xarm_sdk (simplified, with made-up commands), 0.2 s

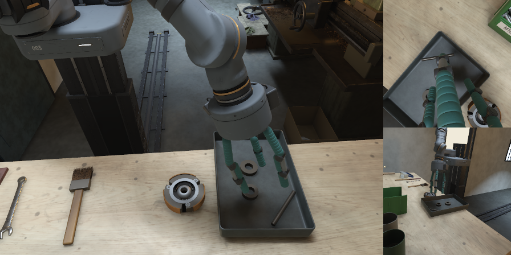R 510 521 120, 19 33 -93, 97 -18 13, 75. Camera 828 383 568, -73 -1 -68, 4 100 -5
arm.set_servo_cartesian([509.7, 521.4, 120.0, 171.7, -20.6, 82.6])
arm.set_gripper_position(500)

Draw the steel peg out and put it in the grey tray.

arm.set_servo_cartesian([508.2, 519.7, 127.0, 171.8, -20.4, 82.6])
arm.set_gripper_position(666)
